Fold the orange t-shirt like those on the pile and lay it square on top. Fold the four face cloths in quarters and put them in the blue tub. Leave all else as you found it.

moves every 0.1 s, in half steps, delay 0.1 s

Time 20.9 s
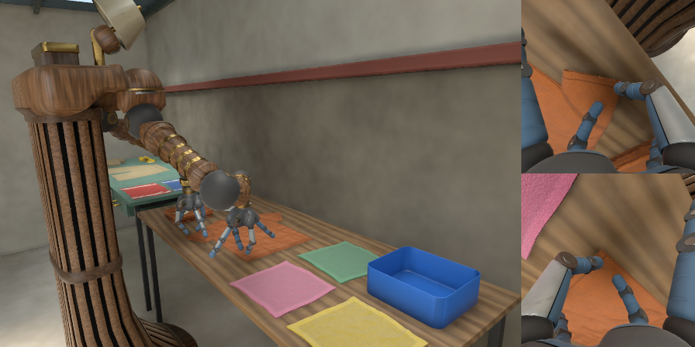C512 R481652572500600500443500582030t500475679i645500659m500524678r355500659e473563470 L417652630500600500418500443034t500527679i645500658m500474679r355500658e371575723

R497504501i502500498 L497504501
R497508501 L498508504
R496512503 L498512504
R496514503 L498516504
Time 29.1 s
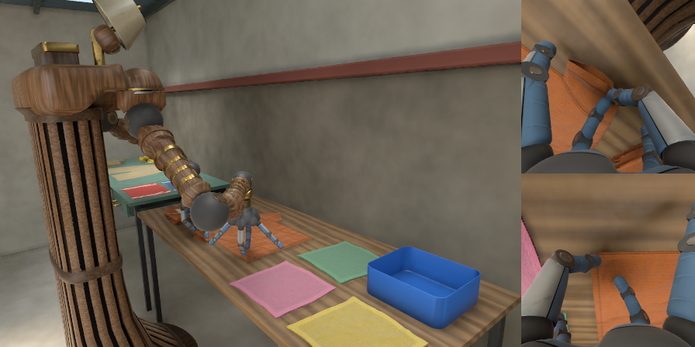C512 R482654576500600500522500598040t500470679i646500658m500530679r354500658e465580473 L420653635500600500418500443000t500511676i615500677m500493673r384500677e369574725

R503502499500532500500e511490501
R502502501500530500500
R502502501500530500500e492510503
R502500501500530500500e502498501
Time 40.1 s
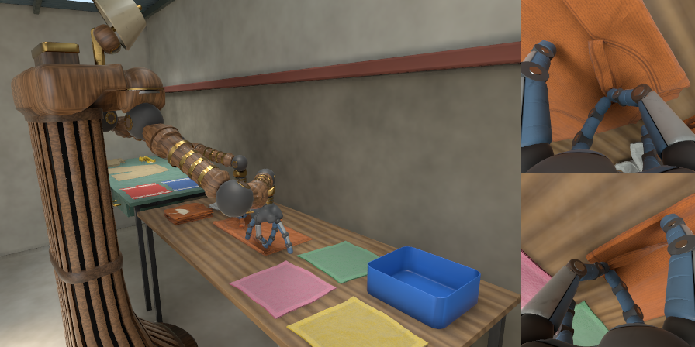C512 R505654587500600500566500575000t500489678i616500677m500506674r384500677e481574487 L474654672500600500418500443000t500511676i615500677m500493673r385500677e384563722

R500506500500512500500 L500510500
R500506500500512500500 L499510502
R499504502500510500500t500517489 L499508502i501500499r499500500
R501502503t500512492i508500496m500487491r492500496 L501504503t500490494i508500496m500511493r492500496
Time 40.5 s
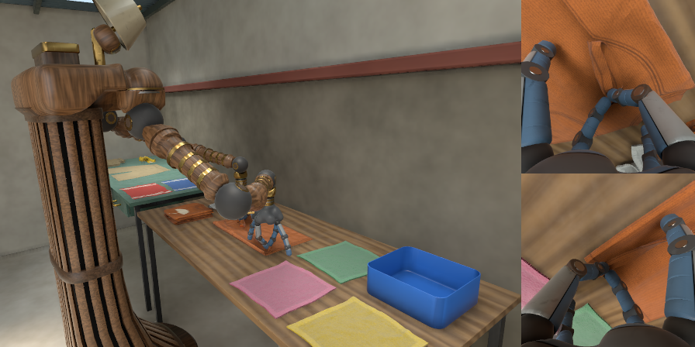C512 R506656587499600500573500569000t500489678i616500677m500506674r384500677e480576487 L474656672500600500418500443000t500511676i615500677m500493673r385500677e384564721

R503502504t500502498i519500489m500500499r483500491 L503502504t500500499i519500489m500498501r481500490
R505500504t500493501i523500486m500512504r477500486 L505500504t500507502i521500488m500489505r477500486
R504500506t500495501i520500487m500512505 L505500504t500508503i516500490m500486506
R505500504t500489502i514500490m500516505r486500490 L505500504t500510503i514500490m500485505r491500493
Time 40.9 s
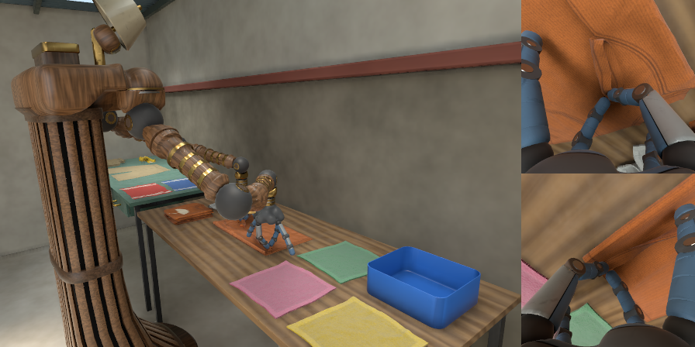C512 R507656588499600500573500568005t500486678i635500666m500510676r366500667e480576488 L475656673500600500418500443006t500515677i634500667m500489676r364500666e385565720

R505500504t500496501i508500493m500507502r491500493 L505500504t500505501i510500492m500493502r495500496
R505500504t500493500m500507500r493500495 L505500504t500505500m500494500r495500496
R505500504t500498500i503500497m500502500 L505500504t500502500i503500497m500498500r495500496
R505500504t500494500m500506500 L505502504t500505500m500495500r495500495
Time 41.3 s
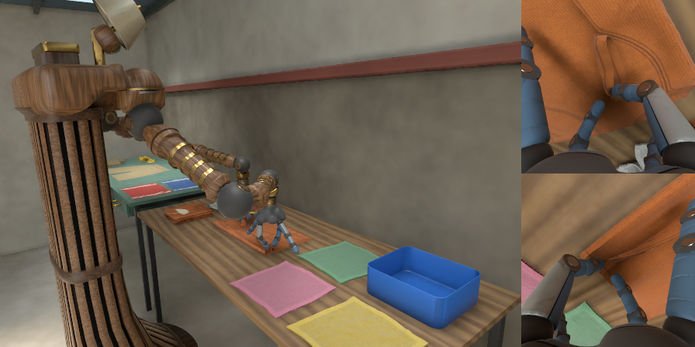C512 R508656589499600500573501568024t500478679i642500661m500522678r355500658e481576489 L477656674500600500418500443026t500523679i644500660m500478679r359500662e386564720

R505500504t500498500m500503500 L505502504t500503500i503500497m500497500
R505500504t500494500m500507500 L503500504t500506500i504500496m500494500r496500496e507492499
R505500504t500498500i504500496m500503500 L503500504t500502500m500497500
R503500504t500494500m500507500 L505500504t500506500m500494500
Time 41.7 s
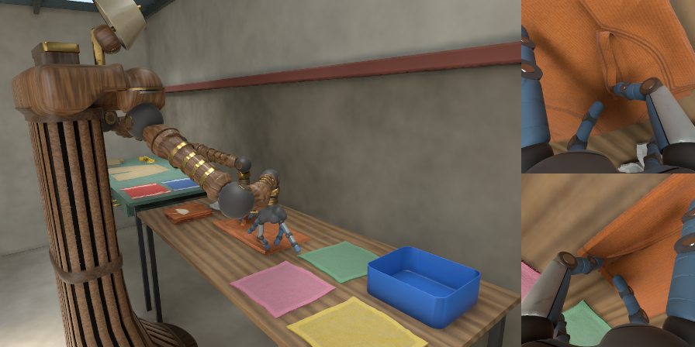C512 R510656590499600500573500568034t500473679i644500660m500527678r354500657e482576490 L478656675500600500418500443035t500528679i643500660m500473678r358500661e387564720

R503500504 L505500504t500504500
R501500503t500496500 Li503500497
Ri503500498 Lr495500496
Li504500496
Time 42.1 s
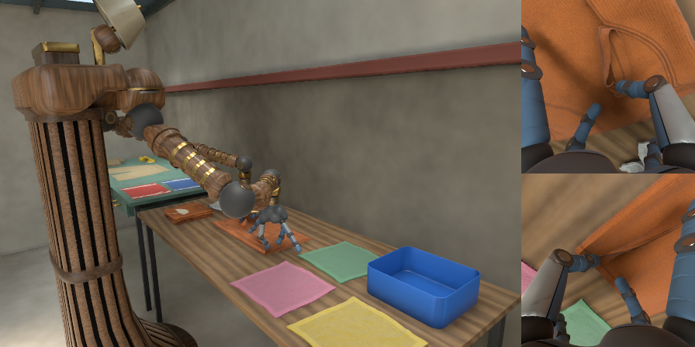C512 R511656591499600500573500568044t500468679i643500660m500532678r354500657e483576491 L479656676500600500418500443044t500532679i643500660m500468678r358500661e387563719

hold
Lr499500499
hold
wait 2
R501504503 L501504503
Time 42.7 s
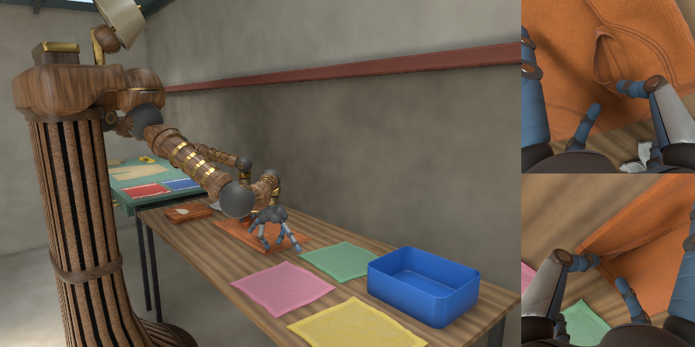C512 R511656591499600500573500568045t500468679i646500658m500533678r354500657e483576491 L479656676500600500418500443045t500532679i643500661m500468679r353500657e387563719

R505506504 L505506504
R508506506e511496510 L508508506
R510506507 L510508507
R514506509 L511506510
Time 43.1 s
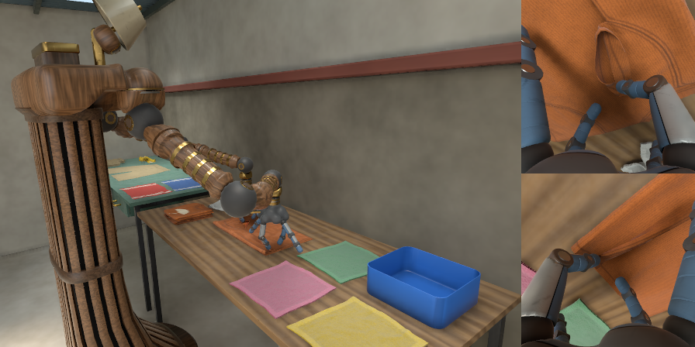C512 R512657592499600500573500568045t500468679i646500657m500533678r354500657e484576492 L481657677500600500418500443045t500532679i643500661m500468679r353500657e388564719

R514502511 L513502511
R514500513 L516500512
R516500512 L518500513
R520502514 L518500513
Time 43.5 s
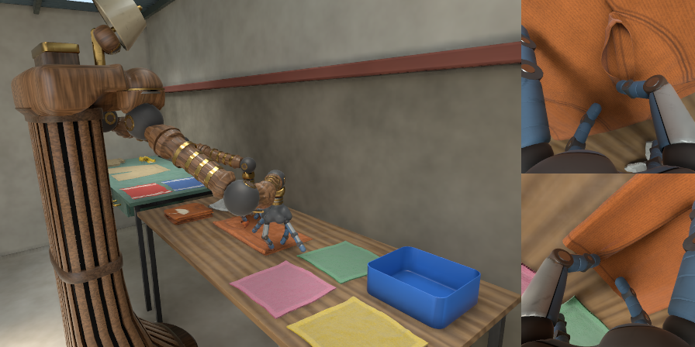C512 R516658595499600500573501568045t500468679i646500657m500533678r354500657e486576495 L484658679500600500418500443045t500532679i643500661m500468679r353500657e390564717

R520500514 L520500514
R519496516 L519500516e515490492
R520494514 L519498516
R517492515501502498500 L520494514
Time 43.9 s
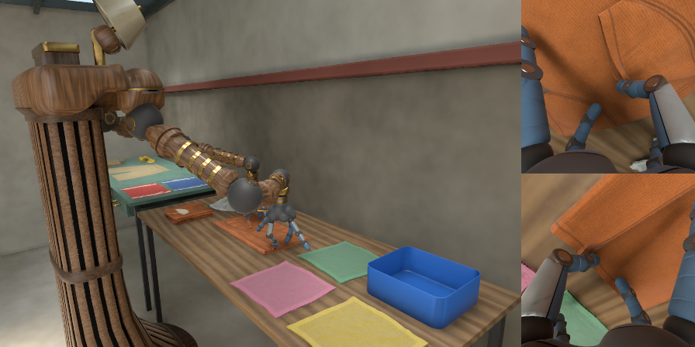C512 R521657598499600500573501568045t500468679i646500657m500533678r354500657e488576499 L489658683500600500418500443045t500532679i643500661m500468679r353500657e393563715

R516488512501504498500 L518492513
R515486510500506500500 L514488511
R511486510500508500500 L513486511
R509484509499508497500 L511484510
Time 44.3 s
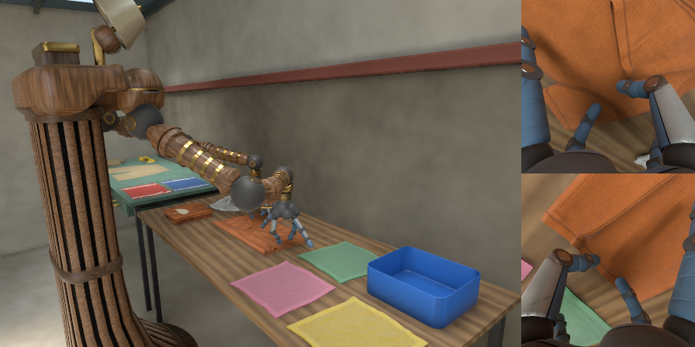C512 R524655601499600500576501565045t500468679i646500657m500533678r354500657e490575502 L493655685500600500418500443045t500532679i643500661m500468679r353500657e396561714

R510482507499508497500 L509482509
R510482507500508500500 L506482505
R508484506500508500500e510490507 L506482505
R505484504500506500500 L505482504
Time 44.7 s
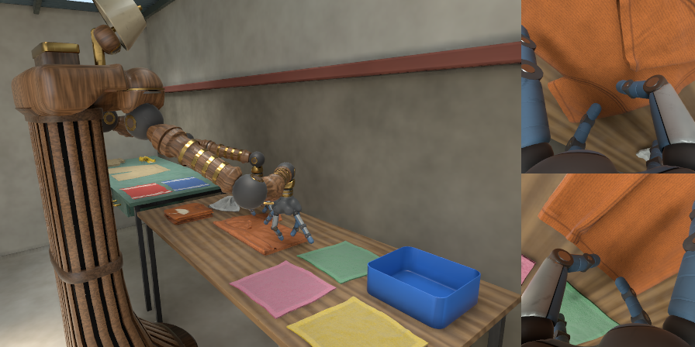C512 R527651602500600500580500561045t500468679i646500657m500533678r354500657e492574504 L495652687500600500418500443045t500533679i643500661m500468679r353500657e397559713

R503484504500504500500 L503482504
R501486503500504500500 L501484503
R501488503500504500500 L499488502
L499494502e504490500
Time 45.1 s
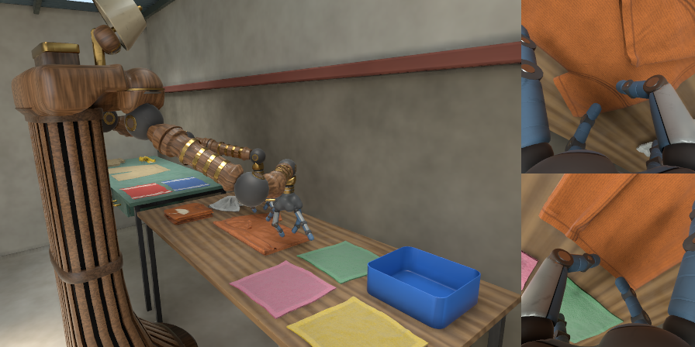C512 R528648603500600500582500558045t500468679i646500657m500533678r354500657e493572505 L497648688500600500418500443045t500532679i643500661m500468679r353500657e398557714

hold
hold
hold
R503500504t500502500m500498500 L503500504t500498500i503500497m500502500
R507500508t500503499i500500501m500497499r501500501 L510500507t500497499m500504499r501500501
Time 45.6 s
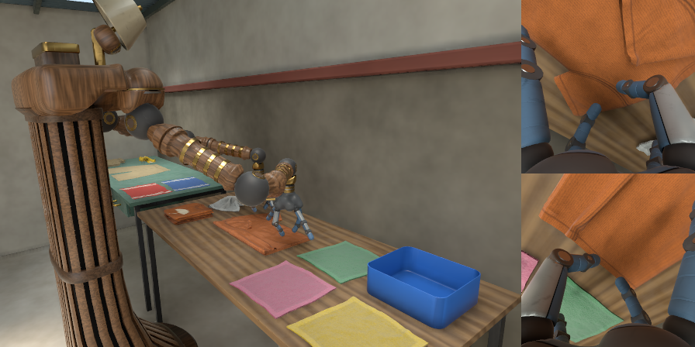C512 R528647603500600500582500557045t500468679i646500657m500533678r354500657e493572505 L497648688500600500418500443045t500532679i643500661m500468679r353500657e398556714

R512500512t500509496i495500504m500488495r505500504 L517500511t500491496i500500499m500513494r504500504
R515500514t500501500i499500500m500499500r501500500 L519500511t500497500i504500496m500503500r501500500
R517502515t500506498i498500502m500492497r503500503 L520502514t500496499i504500497m500506498r501500501
R517504515t500496502i505500495m500504503r497500497 L522504515t500504503i506500494m500495504r498500498
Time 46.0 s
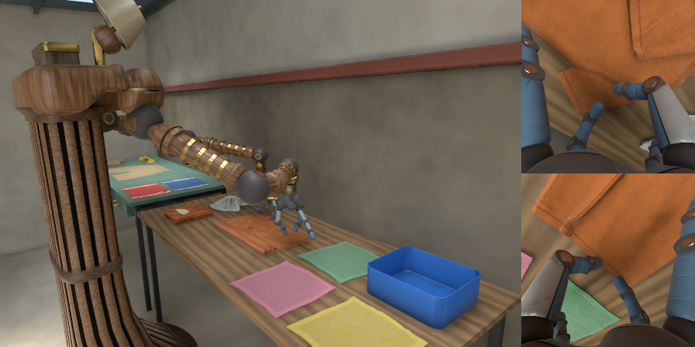C512 R531647605499600500582501557032t500474676i641500662m500525676r357500660e495572508 L500647690500600500418500443030t500526676i639500663m500476675r356500660e401556711

R517504515t500502499i505500496m500497499r499500500 L524504514t500499500i505500495m500501500
R517506515t500496502i505500496m500505503r499500499 L523504516t500492497i499500500m500511495r501500500
R519506516r496500497 L523506516t500499499i502500499m500502499r498500498
R517508515m500504502r498500498e511494523 L521508517t500495498i497500503m500508497r499500499
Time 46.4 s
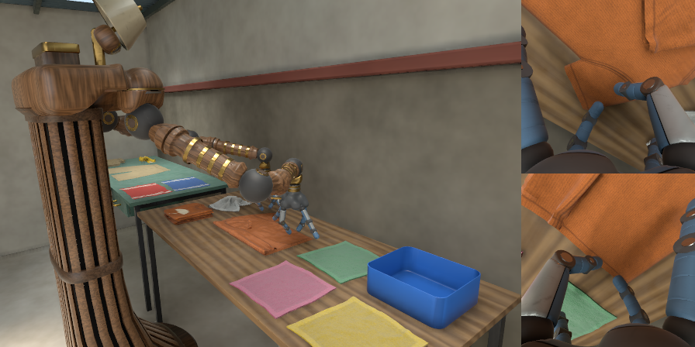C512 R536648609499600500582501557033t500473677i643500661m500526677r356500660e496571513 L506648693500600500418499443029t500525677i644500659m500477677r358500661e405555707

R517510515e510494520 L522508515t500505503i502500498m500492504r495500496
R515510514 L520508514r495500496
R514510513r498500498 L519510511
R513512511 L516512512r497500497
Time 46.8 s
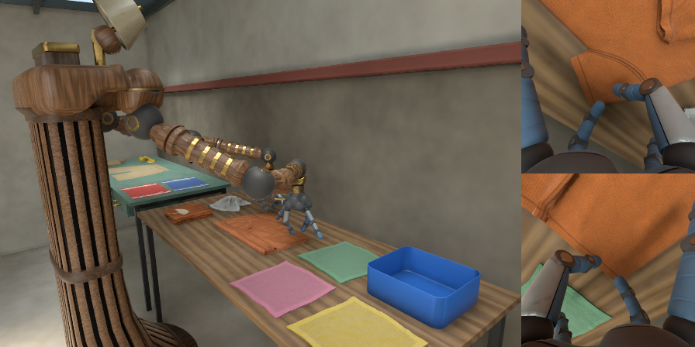C512 R540650612499600500582501557039t500471679i646500657m500530679r356500660e498571517 L511650697500600500418499443030t500526678i644500659m500477677r358500661e410555701

R511512510 L514512511r498500498
R511512510 L511512510
R509514509 L507512508
R505514509 L505514507
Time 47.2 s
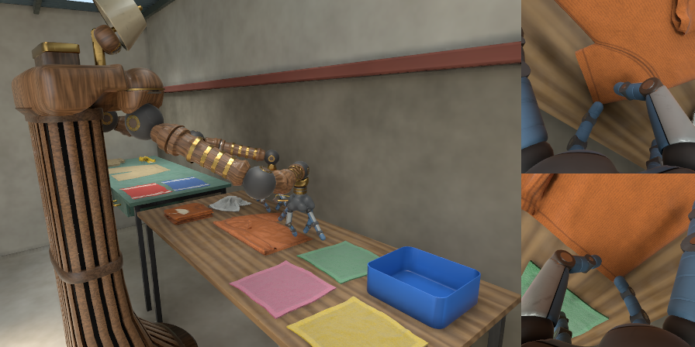C512 R543653614499600500582501557039t500471679i646500657m500530679r357500660e499571521 L515653699500600500418499443034t500527679i646500657m500473678r354500658e414556695

R504514506 L505516507
R503516504 L505518504
R503518504 L503520504
R501518503 L501520503
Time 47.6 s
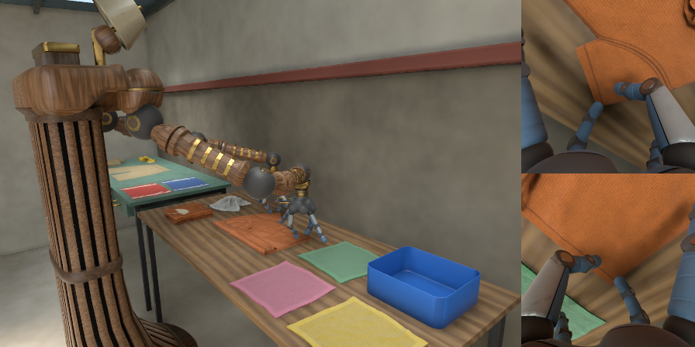C512 R544657616499600500582501557039t500471679i646500657m500530679r357500660e499572523 L517656701500600500418500443034t500527679i646500657m500473678r354500658e417557689

R501514503 L498516504
R499512502 L499512502
L497508501
Lm500499501
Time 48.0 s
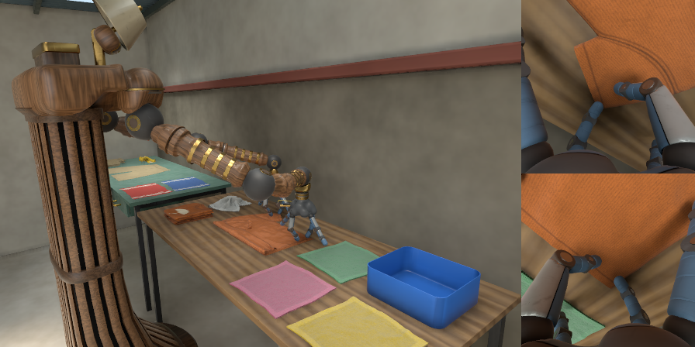C512 R545660616499600500582501557039t500471679i646500657m500529679r357500660e498574525 L517660701500600500418500443034t500527679i646500657m500474678r354500658e419558684

Rt500499500
hold
Rt500502500m500498500 Lt500499501m500501501
R496506500t500506498i498500502m500491496r499500499 Lt500495498i499500502m500508497r502500502
R495506497t500513494i494500505m500481491r502500502 L495506497t500488494i496500504m500517491r507500506
R493504496t500518490i493500506m500473484r506500505 L493506496t500481490i492500506m500526485
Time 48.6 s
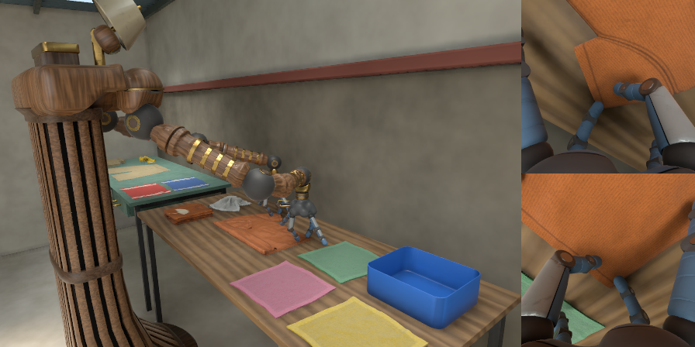C512 R545660616500600500582500557034t500473678i646500658m500527678r357500660e498574525 L517660701500600500418500443030t500525679i646500657m500476678r354500658e420558683

Rt500514492i492500506m500479488r508500507e500496496 L492502498i492500506m500522487r508500506
R493500496t500508496i492500506m500488493r509500506 L492498498i492500506m500513493r508500506
R493498496i492500506m500494498r507500505 L492498498t500493496i492500506r508500506
R493500496t500505498i492500505r507500505 L493500496t500492496i492500505m500511494r508500505
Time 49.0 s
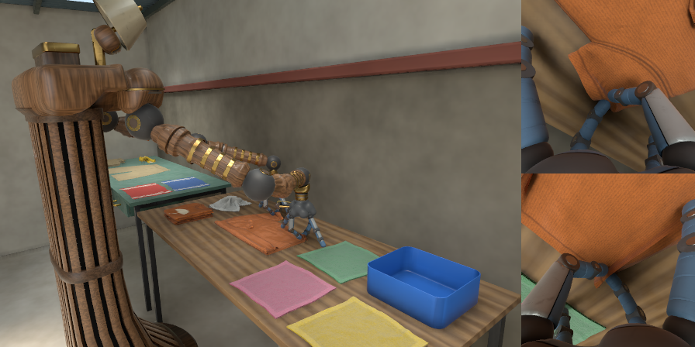C512 R544660616500600500582500557001t500487671i637500665m500507668r366500667e498574524 L517660701500600500418500443001t500513673i637500664m500492670r363500665e418558686

R493500496t500507497i492500505m500492496r508500505 L493500496t500491495i492500505r508500505
R493500496t500511496i492500505m500490496r505500503 L493500496t500490495i492500505m500512493r508500505
Rt500513496i492500505m500489496r501500501 L492500498t500489494i492500505m500513492r508500505
R495500497t500513495i491500505m500487495r502500501 L492500498i492500504m500513492r508500504
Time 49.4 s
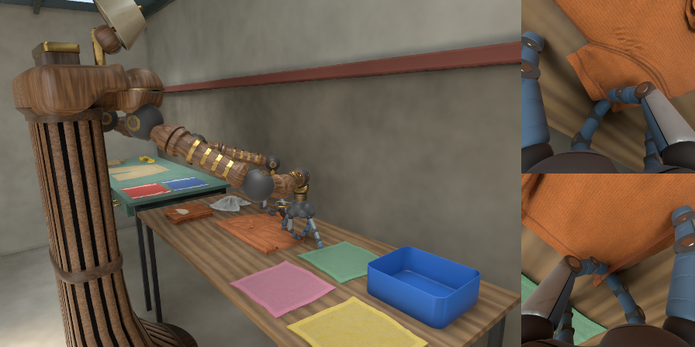C512 R543660615500600500582500557000t500486673i628500671m500506668r375500673e498574523 L516660700500600500418500443001t500513674i628500670m500493671r373500671e417559688

R493500496t500515493m500484493 L493500496t500489494i491500504
R493500496t500516491m500483490r501500500 Li493500504m500514491
R492502498t500517490i496500501m500482489r501500500 L495500497t500489493i495500503r504500502
Ri497500501m500481488r502500501 Lt500489493
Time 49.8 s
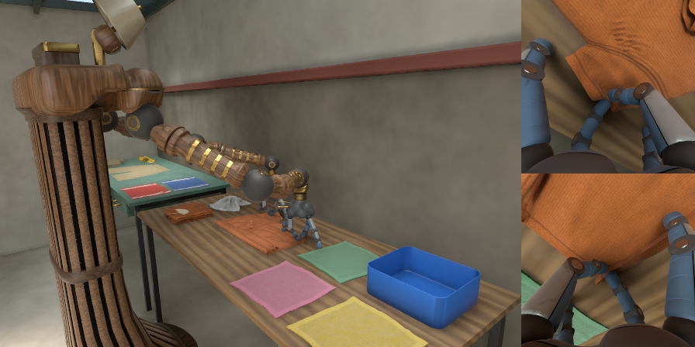C512 R542660614500600500582500557000t500487677i619500676m500506673r376500674e497574522 L515660700500600500418500443001t500512674i618500675m500492672r381500675e416559690

Ri497500501r504500502
Rr505500502
hold
Rr503500501 Lm500515490
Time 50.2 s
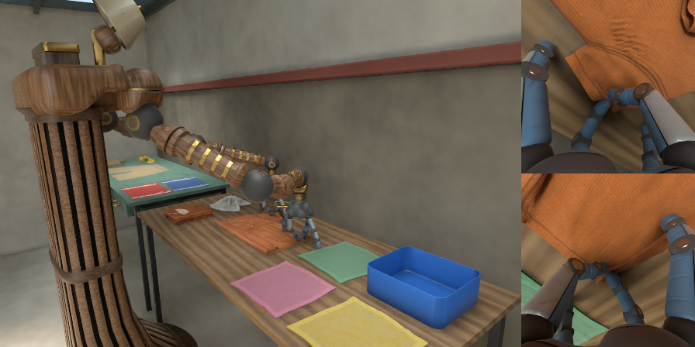C512 R542660614500600500582500557000t500488677i616500677m500507674r380500675e497574521 L515660699500600500418500443000t500512675i616500677m500492672r384500677e415559690

Rr504500501
hold
Rr502500501
hold
hold
Lt500488493
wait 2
R497502501500502500500 L497494501e504490500
R497500501500506500500 L497486501
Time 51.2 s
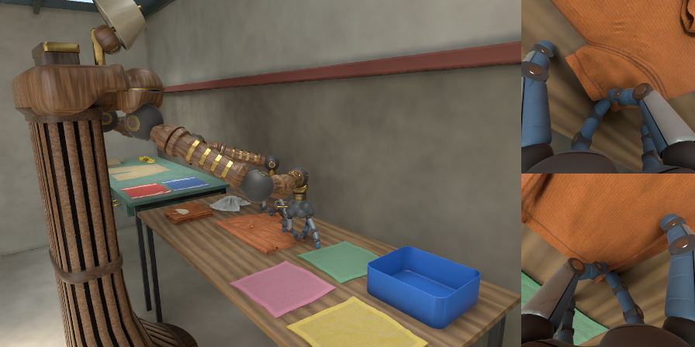C512 R542660614500600500582500557000t500488677i616500677m500507674r384500677e497574521 L515660699500600500418500443000t500512675i616500677m500492672r384500677e415559690

R497498501500508500500 L497478501
R496496500501508498500 L496476500m500516490
R496494500501506498500t500517489 L496474498
R497494501500508500500 L495472497
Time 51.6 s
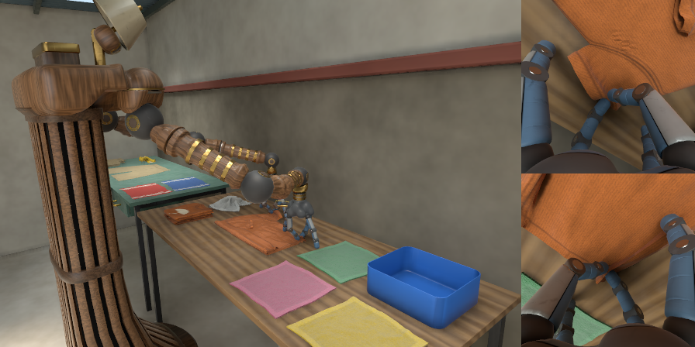C512 R542659614500600500585500552000t500487677i616500677m500506674r384500677e497575521 L515656700500600500418500443000t500512675i616500677m500492672r384500677e414557693

R500492500500510500500 L492470498t500487492
R497492501500510500500 L491470496m500516489
R498492499500510500500 L486468493
R498494499500512500500 L483468489
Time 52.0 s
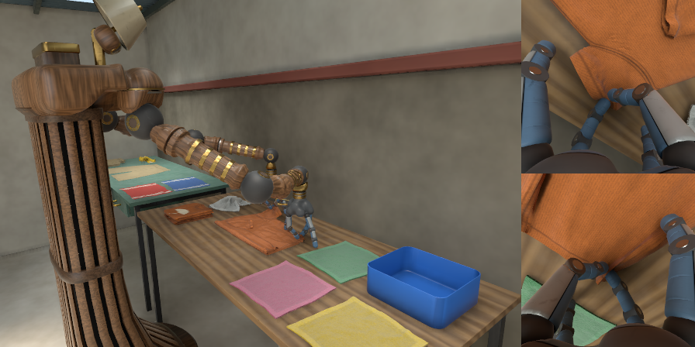C512 R542658614500600500589500546000t500487677i616500677m500506674r384500677e497575521 L514649699500600500418500443000t500512675i616500677m500492673r384500677e412554698

R498492499500512500500 L480468490
R497492501500512500500e503496504 L479468488e488484525
R497494501498512499500e503496504 L476468486
R497494501498512499500 L473468482
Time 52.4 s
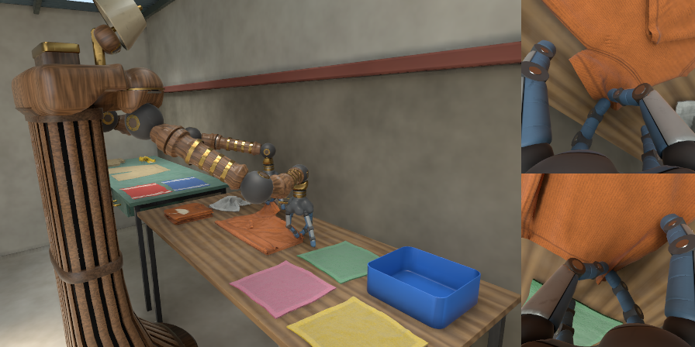C512 R542656614500600500593500538000t500488677i616500677m500506674r384500677e497575521 L510642696500600500418501443000t500512675i616500677m500492673r384500677e408552705

R498494499500514500500 L470470483
R498496499500514500500 L469472481
R496496498501514498500 L467476477
R496496500501514498500 L464478478
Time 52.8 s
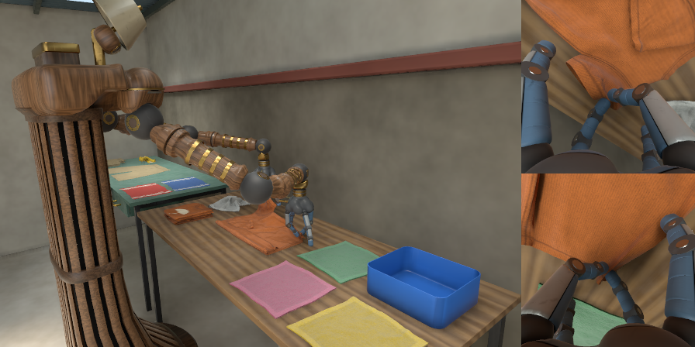C512 R542655614500600500596501528000t500488677i616500677m500506674r384500677e496576521 L504636692501600500418501443000t500512675i616500677m500492673r384500677e403550712

R496496498500516500500 L462478477e480490523
R496496498500516500500 L460482476
R496496498500514500500 L459488474
R494496499500514500500 L458496473
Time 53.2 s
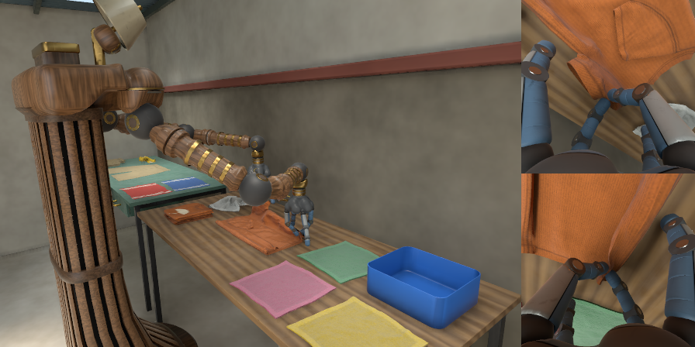C512 R542654614500600500599500517000t500487677i616500677m500506674r384500677e495577521 L496631687501600500418501443000t500512675i616500677m500492673r384500677e398548718

R493494496500516500500e501500498 L458498473
R491492496500516500500 L458500473e481502515
R486488491500514500500 L458502473
R479486488500512500500 L459502474
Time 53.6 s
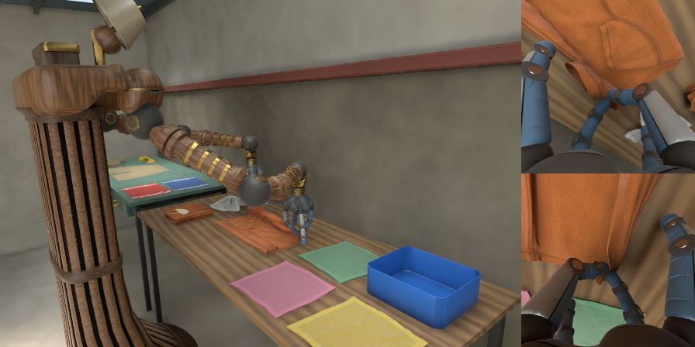C512 R540653613500600500600500505000t500487677i616500677m500506674r385500677e495577520 L487631680501600500418501443000t500512675i616500677m500492673r384500677e392550722

R473490482 L459506474
R468494480498498499500 L459508475
R472500484500490500500 L461514474e486510506
R479502488500486500500 L462518477e488510505
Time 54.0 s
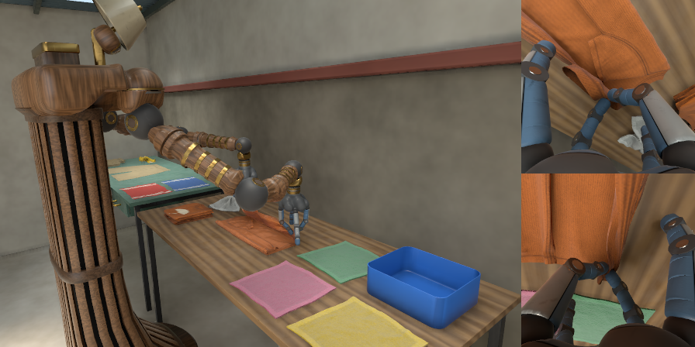C512 R535651609500600500600500503000t500487677i616500677m500506674r385500677e492579515 L479632675500600500418500443000t500512675i616500677m500492673r384500677e388552724

R485504490499486502500 L466522479e487514505
R486504491499488502500 L468524480e488516503
R489504495500488500500 L469524481
R491504496500488500500 L471526482
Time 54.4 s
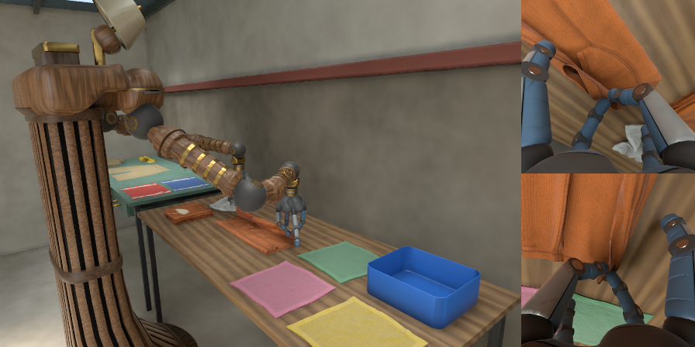C512 R532652607500600500599500513000t500487677i616500677m500506674r385500677e491579512 L472637670500600500418500443000t500512675i616500677m500492673r384500677e385554725

R491502496500488500500 L475528483
R491504496500488500500 L478528485
R492504494500488500500 L479528488
R492504494500490500500 L481528489
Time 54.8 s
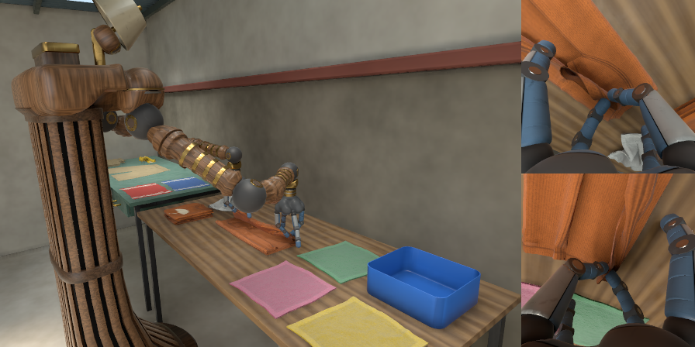C512 R530653606500600500597500522000t500487677i616500677m500506674r385500677e491579510 L467643666500600500418500443000t500512675i616500677m500492673r384500677e382559725

R493504496500492500500 L485526490
R495504497500492500500e505492498 L487524494e499508497
R495504497500492500500 L489524495
R495504497500492500500 L489522495
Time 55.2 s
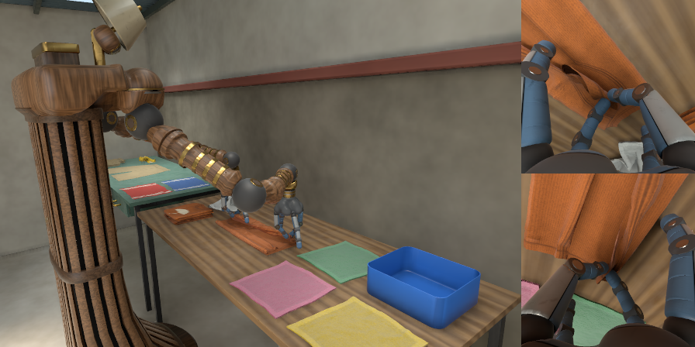C512 R529653605500600500596500529000t500487677i616500677m500506674r385500677e491578509 L464648665500600500418500443000t500512675i616500677m500492673r384500677e381562725

R494504499500492500500 L491520496
R496502498500494500500 L495518497
R498502499 L496512498
hold
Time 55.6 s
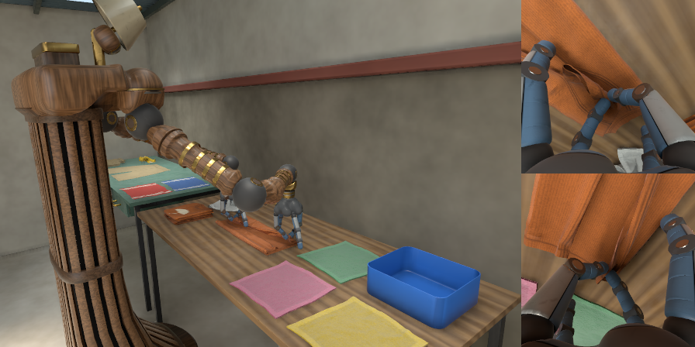C512 R529654605500600500594500534000t500487677i616500677m500506674r385500677e491578508 L463652664500600500418500443000t500512675i616500677m500492673r384500677e380564724

hold
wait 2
R496502500500496500500 L496504500
R496504500500490500500 L496508498
R497506501500488500500 L495508497
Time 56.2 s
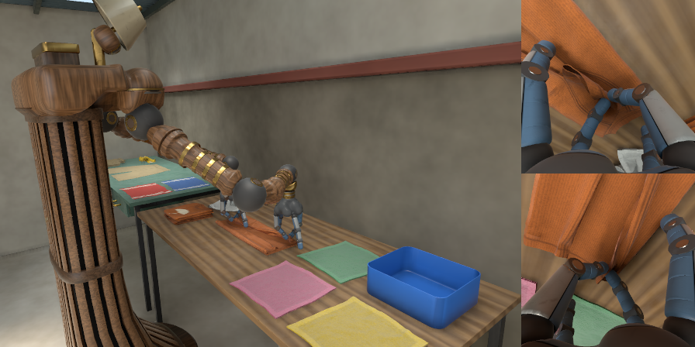C512 R529654605499600500594500535000t500487677i616500677m500506674r385500677e491578508 L463653664500600500418500443000t500512675i616500677m500492673r384500677e380565724

R497506501500490500500 L495508497
R496504500500490500500
R496502500500490500500 L496506498
R496502500497494501500t500512493i508500496m500487492r492500496 L495504497499500502500
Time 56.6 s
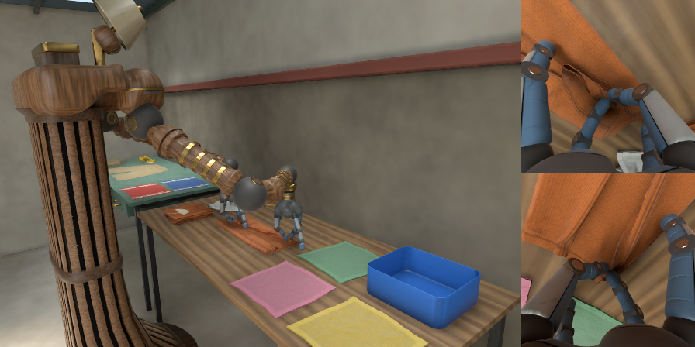C512 R528655605499600500591501542000t500487677i616500677m500506674r385500677e491577508 L462654663500600500418500443000t500512675i616500677m500492673r384500677e380566724

R494500499496498503500t500503498i520500489m500500499r483500491 L493502496497500505500t500488493m500515490
R493498496497500505500t500497501i522500487m500509504r477500487 L493500496495500506500t500489494m500513492
R493498496497500505500t500494502i520500486m500512505r480500487 L493500496496500505500t500490494m500512492
R495500497496500505500t500492502i514500489m500515505r486500489 L493498496496500505500t500494496i508500496m500507496r492500496
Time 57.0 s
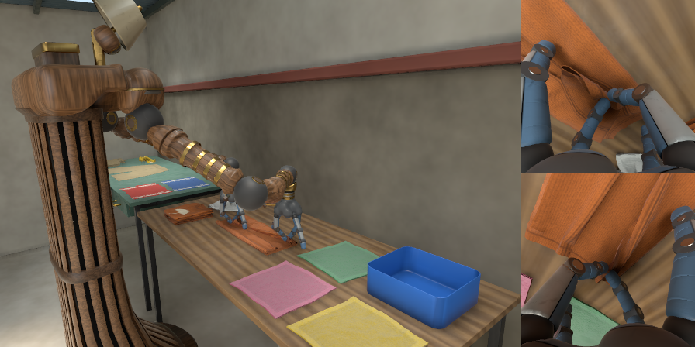C512 R527656605497600498589504545001t500487677i632500668m500508674r369500670e492577509 L461655663497600498418496443000t500512676i616500677m500492673r384500677e380566723

R494500499495500506500t500495501m500507502r494500495 L495498497497500505500t500502500i519500490m500496502r480500488
R493498496495500506500t500496500m500505501r495500496 L495500497496500507500t500509503i523500486m500487506r479500487
R493498496496500505500m500502500r495500496 L493500496495500506500i521500486m500486506r484500489
R493498496497500505500t500496500m500504500r496500496 L493498496496500505500t500511503i512500490m500485505r486500490e504494500
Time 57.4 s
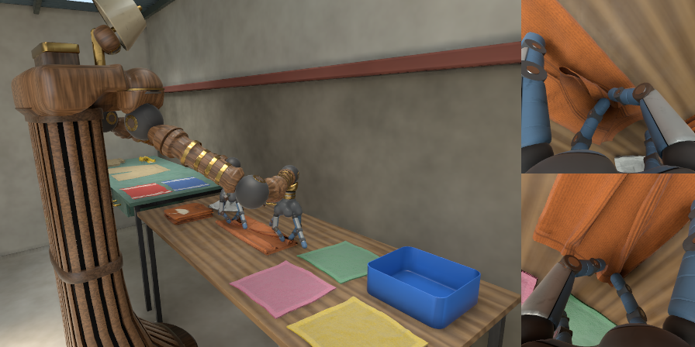C512 R526655604493600495589509545021t500480679i645500658m500520679r358500661e493576512 L460654662493600495418491443006t500515676i633500668m500489675r369500669e381566723

R492498498497500505500t500498500m500502500 L493498496497500505500t500504501i510500491m500494501
R493498496496500505500t500495500m500505500 L495498497497500505500t500506500i508500493m500494500r493500494
R493498496495500506500t500498500m500503500 L495498497495500506500t500501500i505500496m500498500r498500498
R490498497496500507500t500494500m500506500 L495498497495500506500t500506500i505500496m500494500r498500498
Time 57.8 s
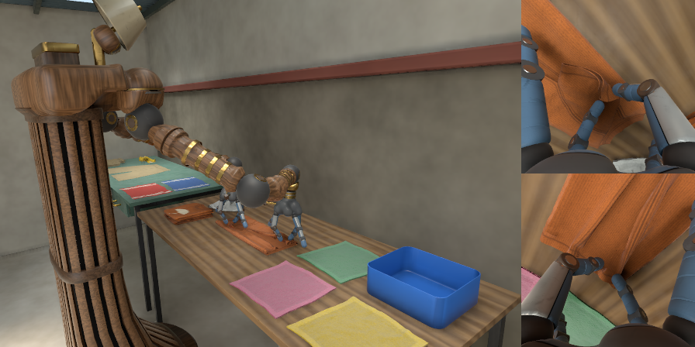C512 R525655604489599492589513544028t500476679i645500658m500523679r355500658e494576513 L459654661489599492419486443028t500524679i641500662m500476679r355500659e381566722

R490498497497500505500t500498500m500503500 L493500496496500505500t500502500m500497500r496500496
R491498496496500505500t500494500m500506500 L491500496497500505500t500506500m500494500r496500496
R491498496496500505500 L493500496497500505500
R489502495 L493502496r496500496
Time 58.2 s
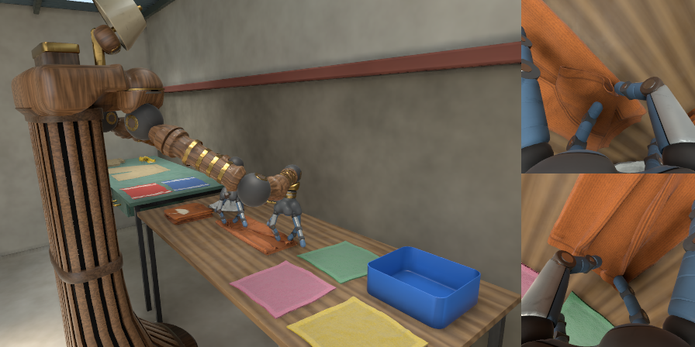C512 R523654603484598489588519544037t500471679i645500658m500528679r354500657e495575514 L458653660484598489419481444038t500529679i645500659m500471679r357500660e382566722

R488506492499500502500 L491504496i502500498r497500497
R486508491e498500495 L487506494
R485506490 L486508491
R485504490 L485506490
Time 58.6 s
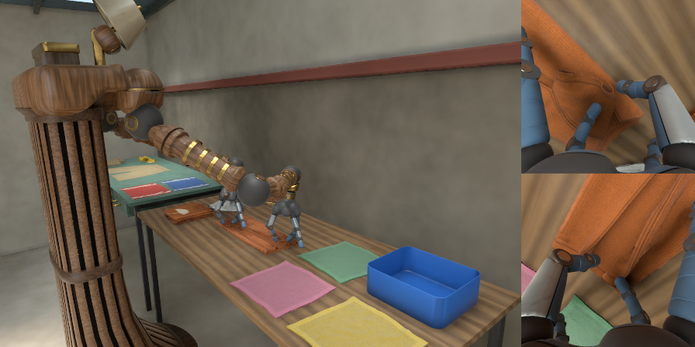C512 R521655601483598488587521544044t500468679i645500658m500532679r354500657e494576514 L456654659483598488420479444044t500532679i644500659m500468679r357500661e381567722

R484502492 L483502489r497500497
R485502490 L483500489
R485500490 L483502489
R485500490 L483502489r497500497
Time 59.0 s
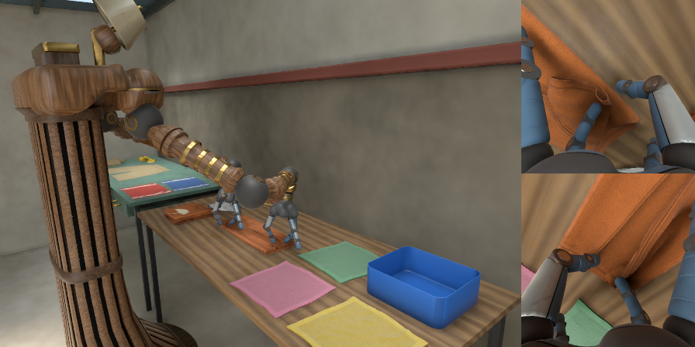C512 R518656599483598488587521544044t500468679i645500658m500532679r354500657e493576511 L453655657483598488420480444044t500532679i644500659m500468679r358500661e380568722

R485500490 L483500489
R485500490 L483500489r497500497
R484500492 L481502489r497500497e496498503
R484500492 L483500489r497500497
